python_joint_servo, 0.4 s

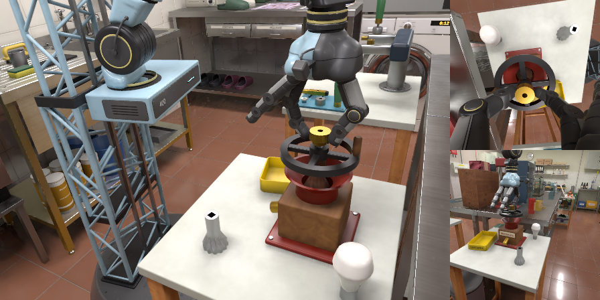R joints -7 29 -44 105 24 55 153, 618 -278 1072, 0 0 -100, -94 34 0, 34, tips 0 -29 176, 30 125 157, 0 28 178, -30 125 157. Torso joints 519. Camera 647 -838 1357, -31 81 -50, 95 31 -8
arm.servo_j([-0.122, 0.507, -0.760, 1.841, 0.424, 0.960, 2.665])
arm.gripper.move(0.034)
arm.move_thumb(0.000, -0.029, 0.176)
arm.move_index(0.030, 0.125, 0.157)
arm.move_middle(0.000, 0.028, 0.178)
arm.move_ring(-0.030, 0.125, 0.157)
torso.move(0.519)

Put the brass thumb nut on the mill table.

arm.servo_j([-0.054, 0.480, -0.665, 1.838, 0.361, 0.946, 2.311])
arm.gripper.move(0.016)
arm.move_thumb(0.000, -0.022, 0.174)
arm.move_index(0.030, 0.120, 0.161)
arm.move_middle(0.000, 0.016, 0.175)
arm.move_ring(-0.030, 0.120, 0.161)
